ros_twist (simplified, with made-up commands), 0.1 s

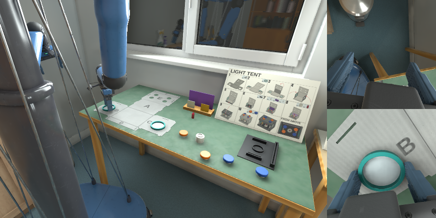R 421 39 20, 0 -2 -100, -78 -63 1, 78. L 396 349 242, 31 13 -94, 78 -60 18, 94. Base. Camera -491 -477 528, 87 16 -47, 19 -98 2

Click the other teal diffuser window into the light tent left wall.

right_twist: {linear: {x: 0.001, y: 0.001, z: 0.070}, angular: {x: 0.00, y: 0.00, z: 0.00}}
right_gripper: {position: 0.069}
left_twist: {linear: {x: 0.000, y: 0.000, z: 0.000}, angular: {x: 0.00, y: 0.00, z: 0.00}}
left_gripper: {position: 0.094}
cmd_vel: {linear: {x: 0.000, y: 0.000}, angular: {z: 0.00}}
